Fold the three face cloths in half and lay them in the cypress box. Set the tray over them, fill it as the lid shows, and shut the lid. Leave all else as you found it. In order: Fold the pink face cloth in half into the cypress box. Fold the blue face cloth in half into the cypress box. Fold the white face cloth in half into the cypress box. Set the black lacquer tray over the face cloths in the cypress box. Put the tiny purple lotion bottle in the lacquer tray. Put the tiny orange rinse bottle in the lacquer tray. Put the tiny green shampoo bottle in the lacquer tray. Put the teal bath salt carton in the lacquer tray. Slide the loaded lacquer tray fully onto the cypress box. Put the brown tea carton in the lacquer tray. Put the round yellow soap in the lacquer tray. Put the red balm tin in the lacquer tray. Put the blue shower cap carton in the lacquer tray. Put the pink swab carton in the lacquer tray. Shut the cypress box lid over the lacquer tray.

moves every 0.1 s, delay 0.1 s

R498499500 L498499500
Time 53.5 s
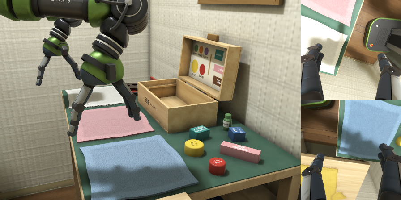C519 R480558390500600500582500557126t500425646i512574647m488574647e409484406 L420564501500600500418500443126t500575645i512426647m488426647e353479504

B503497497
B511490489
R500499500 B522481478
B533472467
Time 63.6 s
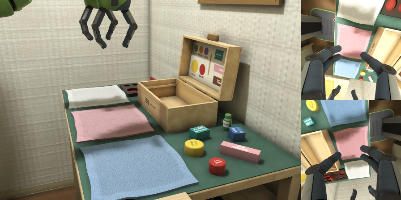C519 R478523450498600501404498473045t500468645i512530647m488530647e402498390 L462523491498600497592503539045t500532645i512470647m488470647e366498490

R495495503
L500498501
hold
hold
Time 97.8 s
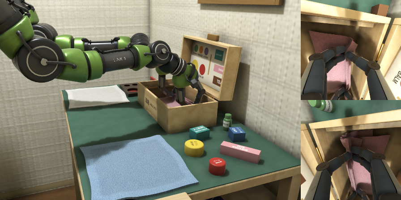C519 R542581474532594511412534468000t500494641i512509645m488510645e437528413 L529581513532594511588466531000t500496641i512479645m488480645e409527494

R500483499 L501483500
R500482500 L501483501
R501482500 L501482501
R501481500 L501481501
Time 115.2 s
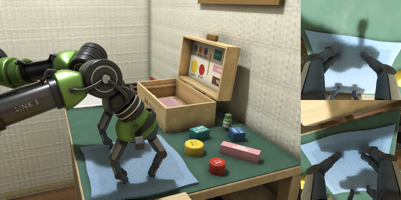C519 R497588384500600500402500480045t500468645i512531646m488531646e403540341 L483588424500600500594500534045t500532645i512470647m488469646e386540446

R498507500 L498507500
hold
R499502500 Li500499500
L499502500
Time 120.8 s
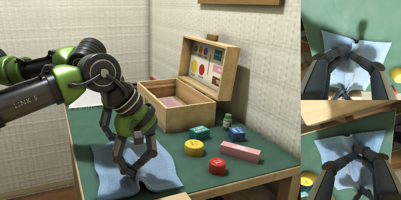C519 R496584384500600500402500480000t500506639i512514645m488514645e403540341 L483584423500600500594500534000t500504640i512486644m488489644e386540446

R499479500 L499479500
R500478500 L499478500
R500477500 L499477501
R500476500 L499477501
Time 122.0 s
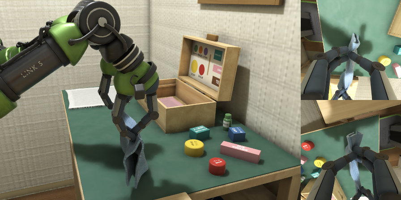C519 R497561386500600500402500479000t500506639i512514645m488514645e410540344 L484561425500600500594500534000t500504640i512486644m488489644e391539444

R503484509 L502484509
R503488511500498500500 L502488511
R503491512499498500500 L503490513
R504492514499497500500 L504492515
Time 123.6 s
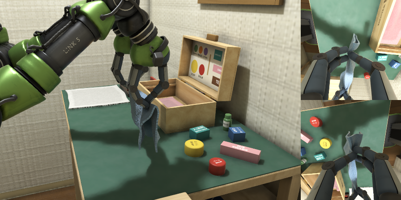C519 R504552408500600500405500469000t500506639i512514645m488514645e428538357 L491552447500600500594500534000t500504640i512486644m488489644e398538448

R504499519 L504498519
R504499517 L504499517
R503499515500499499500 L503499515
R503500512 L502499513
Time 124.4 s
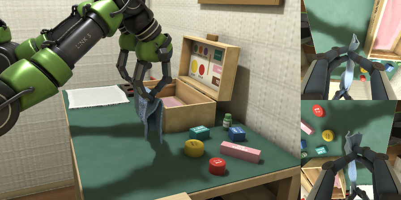C519 R506552416500600499406500467000t500506639i512514645m488514645e432537362 L493552455500600500594500533000t500504640i512486644m488489644e400537450

hold
hold
Lm500520490
hold
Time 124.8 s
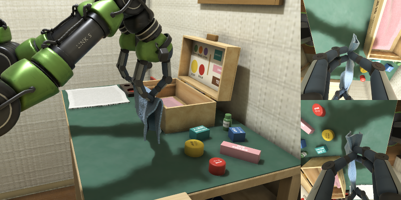C519 R506552417500600500406500467000t500506639i512514645m488514645e432537362 L493552456500600500594500533000t500504640i512486644m488489644e400537450

hold
B500506500
B500518499
B500534498
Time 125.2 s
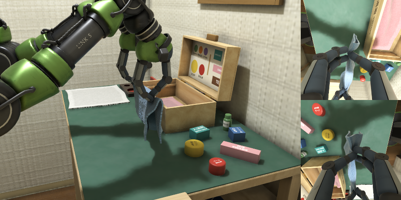C519 R506552417500600500406500467000t500506639i512514645m488514645e432537362 L493552456500600500594500534000t500504640i512486644m488489644e400537450

R498499504 B501547498
B501557499
B501561498
L499500500 B500559498
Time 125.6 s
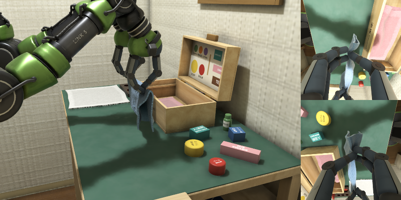C519 R499552440500600499406500467000t500506639i512514645m488514645e424537385 L485552479500600500594500533000t500504640i512486644m488489644e392537473

B500553498
B500543499
B501529499
B501514499
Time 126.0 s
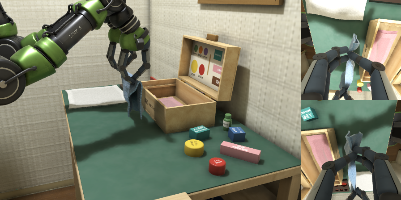C519 R492552457500600499405500468000t500506639i512514645m488514645e417537402 L479552496500600499595500533000t500504640i512486644m488489644e387537490

hold
hold
hold
hold
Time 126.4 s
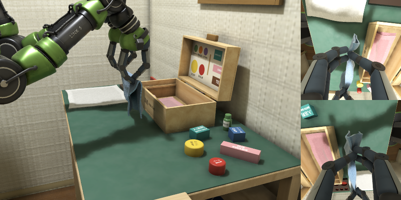C519 R493552456500600500405500468000t500506639i512514645m488514645e417537403 L480552495500600500595500532000t500504640i512486644m488489644e387537491

hold
hold
hold
hold
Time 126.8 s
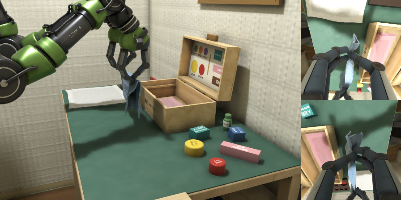C519 R493552457500600499405500468000t500506639i512514645m488514645e417537403 L479552496500600500595500532000t500504640i512486644m488489644e386537491

hold
R499499499
hold
hold
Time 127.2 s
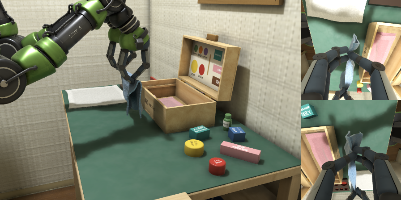C519 R493552457500600500405500468000t500506639i512514645m488514645e417537403 L479552496500600500595500532000t500504640i512486644m488489644e386537491

hold
hold
R501500500 L501500501
R503501501 L503501502
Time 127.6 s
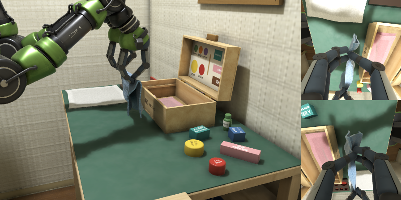C519 R493552457500600500405500468000t500506639i512514645m488514645e417537403 L479552496500600500595500532000t500504640i512486644m488489644e386537491

R505502502 L504502503
R506503503 L505503503
R507503503 L506503504
R507503504 L507503504
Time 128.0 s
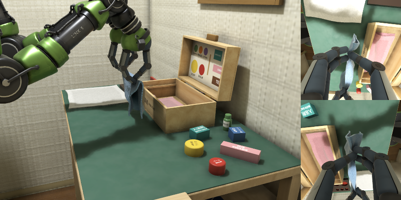C519 R494553458500600500405500468000t500506639i512514645m488514645e418537403 L481553497500600500595500532000t500504640i512486644m488489644e387537491

R507503504 L507503504
R508504504 L507504504
R508505504500499500500 L507505504
R509505504 L508505505
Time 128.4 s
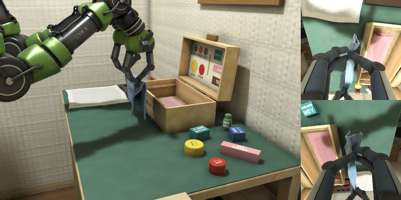C519 R497554459500600499405500468000t500506639i512514645m488514645e420536405 L484554498500600500595500532000t500504640i512486644m488489644e389536492

R509505504 L508505505500499500500
R509505504 L509505505
R509506504 L509505505
R510506504 L510506505
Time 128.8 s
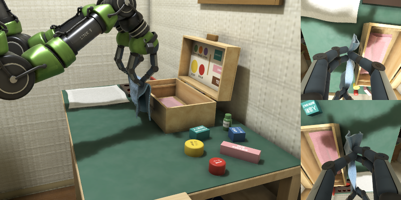C519 R500556460500600500406499467000t500506639i512514645m488514645e421536406 L486556499499600500594501533000t500504640i512486644m488489644e391536492

R510506504 L510507504
R510507503 L510507504
R510507503 L509508504
R511508503 L510508504
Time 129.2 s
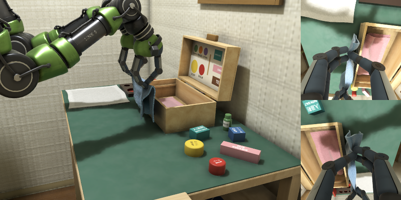C519 R503558462500600500406499467000t500506639i512514645m488514645e423535407 L490558501499600500594501533000t500504640i512486644m488489644e393535492

R511509503 L510509504
R511510503 L510509504
R511509503501500499500 L510509504
R511509503 L510509504
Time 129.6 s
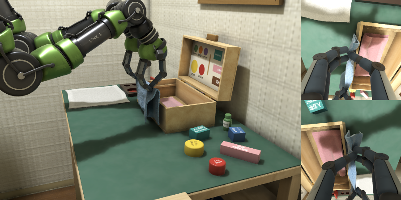C519 R507561463499600500406499467000t500506639i512514645m488514645e425534408 L493561502499600500594501533000t500504640i512486644m488489644e395534493

R511509504 L511508504
R511508504 L512508505
R512507504 L513506505
R513506504 L513506505
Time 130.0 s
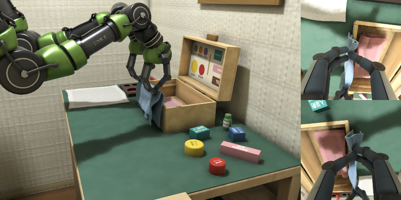C519 R510564464500600500406500467000t500506639i512514645m488514645e427533409 L497564503499600500594501533000t500504640i512486644m488489644e397533493

R514506505 L513505505
R515505505 L514504505
R515505505 L514504505
R515504505 L514505505
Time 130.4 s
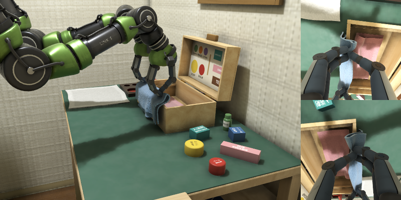C519 R515566466500600500406500467000t500506639i512514645m488514645e430532410 L501566505499600500594501533000t500504640i512486644m488489644e401532494

R515505505 L514505505
R514506504 L513506505
R513507504 L512507505
R512508504 L512507505
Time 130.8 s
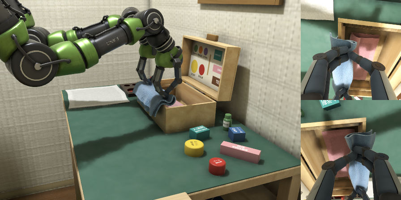C519 R520568468500600500406500467000t500506639i512514645m488514645e433530412 L506568506499600500594501533000t500504640i512486644m488489644e404530494

R511509504 L511509505
R511509504 L511510505
R511510504 L511511505
R510511503 L510511504501500499500
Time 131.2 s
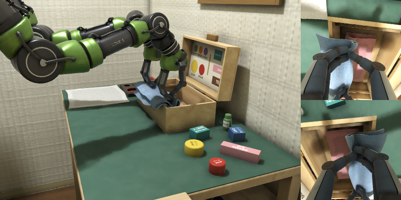C519 R523571469500600500406500467000t500506639i512514645m488514645e436528414 L509571508499600500594501533000t500504640i512486644m488489644e407529495

R510511503 L509512504501500498500
R509512503500500498500 L508511503
R508512502501500497500 L508511503501500497500
R508512502 L507511503501500496500
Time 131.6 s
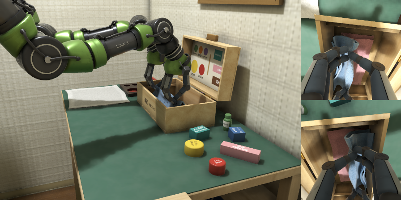C519 R527574470501600500406501467000t500506639i512514645m488514645e438527415 L513575509500600500594499533000t500504640i512486644m488489644e409527495

R508512502501500496500 L507511503501500496500
R508511502501500496500 L507510503502500496500
R508509502502500495500 L507509503502500495500
R507508502502500494500 L507508503502500494500
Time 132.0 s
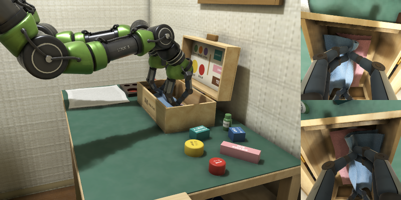C519 R530578471504600502406504467000t500506639i512514645m488514645e439526415 L515578510504600501594495533000t500504640i512486644m488489644e410527496

R507507502502500494500 L507507503502500494500
R507506502502500494500 L507506503502500494500
R507505503502500494500 L507504503502500494500
R508504502502500494500 L507503503503500494500t500480488
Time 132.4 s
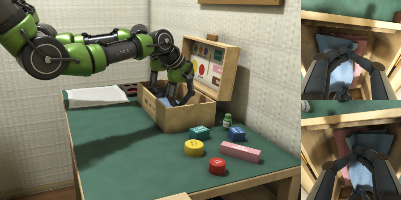C519 R532581472510599504406511467000t500506639i512514645m488514645e439527415 L518581511510599503594489533000t500504640i512486644m488489644e409527496

R507503502502500494500 L507502503503500494500
R507502502502500494500 L507502502502500494500
R507502502502500494500 L506502502502500494500i500519491
R506502502502500494500 L506502502502500495500
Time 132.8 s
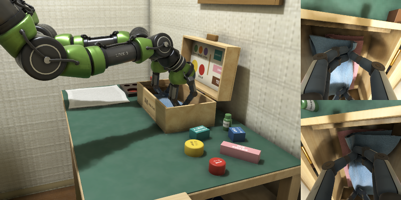C519 R535582473516599506407517467000t500506639i512514645m488514645e438527415 L521582512516598506593483533000t500503640i512486644m488489644e409528495

R506502502502500495500 L506501502502500495500
R505501501501500495500 L505501502502500495500
R505500501501500496500t500517488m500479490 L505500502501500495500
R505500501501500496500 L504500502501500496500
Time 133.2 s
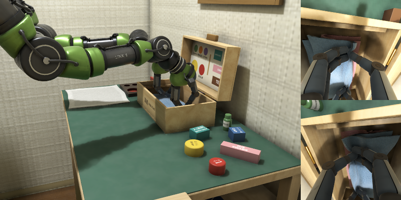C519 R537582474521597508408522468000t500506639i512511644m488514645e438527415 L523582513521597508592477532000t500503640i512486644m488489644e408528495

R505500502502500496500 L504500502501500496500
R505500501501500496500 L504500502
R503500501501500497500 L503500502501500497500
hold
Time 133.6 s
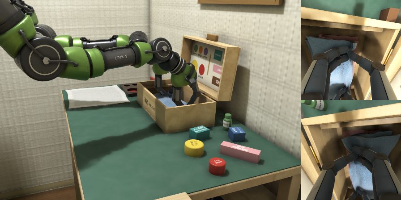C519 R539583474525596509409526468000t500506639i512511644m488514645e438527415 L524583513525596508591474532000t500503640i512486644m488489644e408528495

R500499500
L499499500m500521490
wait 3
R499498499t500516489i500483492m500480491 L499498500t500482489i500518492m500519491
R499497499t500501498i500493497m500490496 L499497500t500494497i500509496m500509496
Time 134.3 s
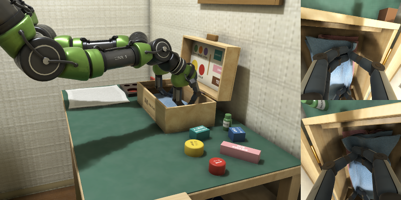C519 R539583475526596509409527468000t500506639i512511644m488514645e438527415 L525582513526596509591472532000t500503640i512486644m488489644e408528495

R499496499t500480505i500506501m500503500 L499495500t500512504i500497501m500495501
R499495499t500470506i500513502m500510501 L499494500t500521505i500490502m500487502
R499494500t500470506i500514503m500513502 L499494500t500523505i500488502m500486502
R499493500t500482503i500509502m500509502 L499494499500500501500t500514503i500492502m500490502
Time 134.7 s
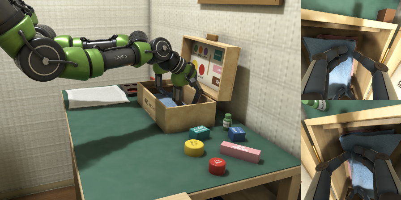C519 R539582474526596509409527468015t500485644i512518645m488518645e437527414 L525581514526596509591472532018t500517644i512481646m488482646e408528495

R499493500500500501500t500494501 L499494499t500505501m500496501
R499493500 L499493499
R498494499 L498493499500500501500t500499500
R498494499 L498493499
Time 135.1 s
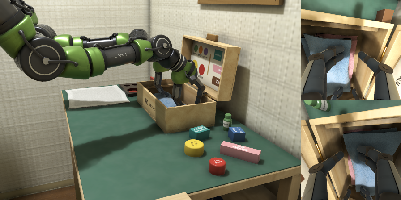C519 R539580475525596509409527468032t500475646i512524647m488524647e438527414 L525580513525596509591473532033t500526646i512476647m488476647e408528495

R497494499 L497494499
L497495499
R498496499
hold
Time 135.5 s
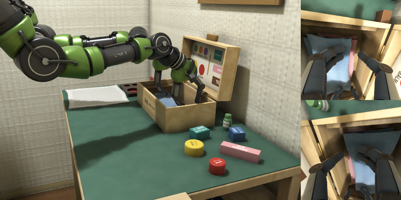C519 R539578474525596509409527468032t500475646i512524647m488524647e437527414 L524578513525596509591474532032t500525646i512476647m488476647e408528495

hold
hold
R498495500499500501500t500496500i500504500m500504500 L498495500499500501500t500504500i500497500m500497500
R497490499499500502500t500494500i500507500m500507500 L497490499499500502500t500507500i500494500m500494500
R495485499499500503500t500494500m500506500 L496485499499500503500t500506500
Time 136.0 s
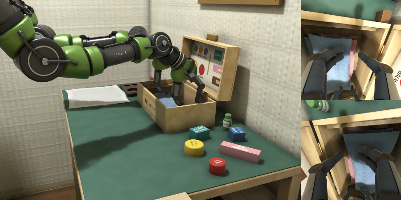C519 R538578474524597509409526468035t500473646i512525647m488526647e437528414 L524578513524597509591474532035t500527646i512475647m488475647e408528495

R494482498499500503500 L495482498499500503500
R492479497499500504500 L493479497499500503500
R491478496498500504500 L491478496499500504500
R489477496498500505500 L489477496498500505500
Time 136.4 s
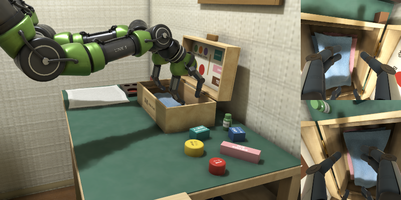C519 R537573474521597508408522468045t500468646i512530647m488530647e437527414 L523572513521597507592477532044t500531646i512470647m488470647e408528495

R487477495498500505500 L488477496498500505500
R485478495498500505500 L486478495498500505500
R484480494498500506500 L485479495498500506500
R482481494498500506500 L483481494498500506500
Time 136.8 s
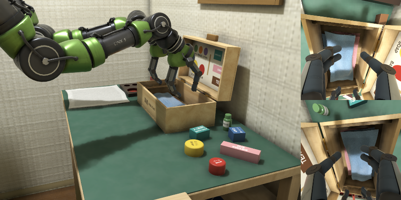C519 R533566472516599506407517467045t500468646i512530647m488530647e437527414 L519566511516599506593483533045t500532646i512470647m488470647e408528495

R481482493498500506500 L481482493498500506500
R479483493498500506500 L479483492498500506500
R478484492498500506500 L478485492498500506500
R477486492498500506500 L478486492498500506500
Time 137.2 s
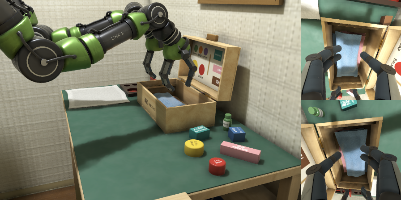C519 R527561470510599504406511467045t500468646i512530647m488530647e436528414 L513560509510599504594489533045t500532646i512470647m488470647e408528495

R477488492498500506500 L478488492498500506500
R478490492498500506500 L478490492498500506500
R480492493498500505500 L479492493498500505500
R482494493498500504500 L481494493498500504500
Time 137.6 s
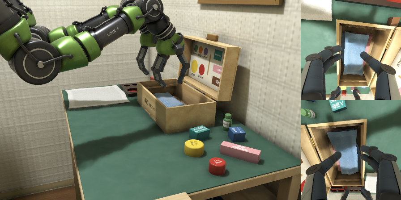C519 R520557468504600502406504467045t500468646i512530647m488530647e435529413 L507557507504600501594496533045t500532646i512470647m488470647e406529494

R484495494499500503500 L484495494499500504500
R489496496499500502500 L489497496
hold
R497499499 L497499499
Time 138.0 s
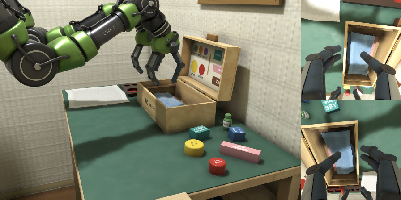C519 R516556466501600500406501467045t500468646i512530647m488530647e433530412 L502556505500600500594500533045t500532646i512470647m488470647e404530494

hold
hold
B500503500
B500513500
B500528500
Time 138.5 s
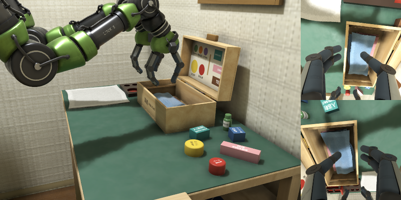C519 R516556466500600500406500467045t500468646i512530647m488530647e433530413 L502556506500600501594500533045t500532646i512470647m488470647e404530494

B500543500
B500553500
B500560500
B499563500
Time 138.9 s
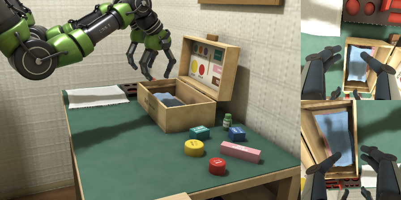C519 R509556484500600500406500467045t500468646i512530647m488530647e428530428 L496556523500600500594500533045t500532646i512470647m488470647e399530509

B499561500
B500555500
B500546500
B500534500
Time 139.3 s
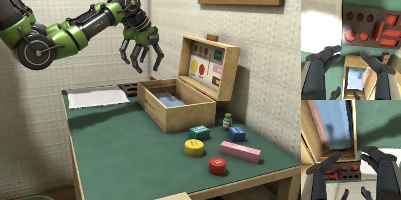C519 R501556508500600500406500467045t500468646i512530647m488530647e419530451 L487556547500600500594500533045t500532646i512470647m488470647e391530533

B500519500
hold
hold
hold
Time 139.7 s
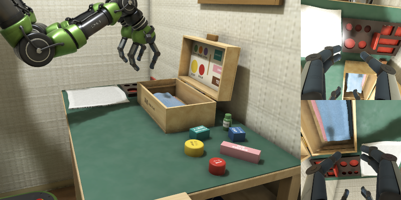C519 R499556514500600500406500467045t500468646i512530647m488530647e416530460 L485556553500600500594500533045t500532646i512470647m488470647e387530542

hold
hold
hold
hold
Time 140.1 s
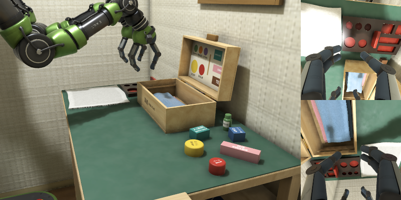C519 R499556514500600500406500467045t500468646i512530647m488530647e416530460 L485556553500600500594500533045t500532646i512470647m488470647e388530541

L499499499
hold
hold
hold
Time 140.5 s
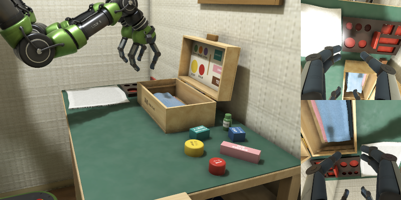C519 R499556514500600500406500467045t500468646i512530647m488530647e416530460 L485556553500600500594500533045t500532646i512470647m488470647e387530542

hold
R498499500 L498499500
R496499500 L496499500
R493500500 L494499500
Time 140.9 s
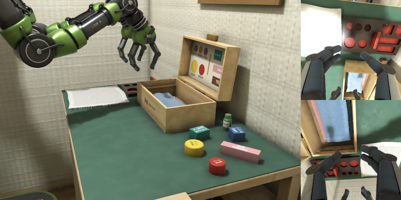C519 R499556514500600500406500467045t500468646i512530647m488530647e416530460 L485556553500600500594500533045t500532646i512470647m488470647e387530541

R490500501 L491500501500499500500
R487500502 L487500502
R485500502 L484501502500498500500
R482501503 L481502503500498500500
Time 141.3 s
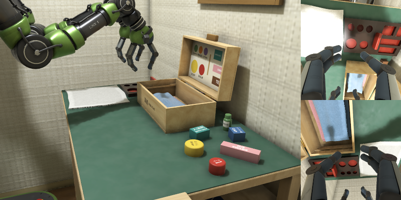C519 R496556514500600500406500467045t500468646i512530647m488530647e415531460 L482556553500600500594500534045t500532646i512470647m488470647e386531542

R479502503 L479502503500498500500
R477504503 L477503503500497500500
R475504503 L475504503
R473506503 L474506503500497500500
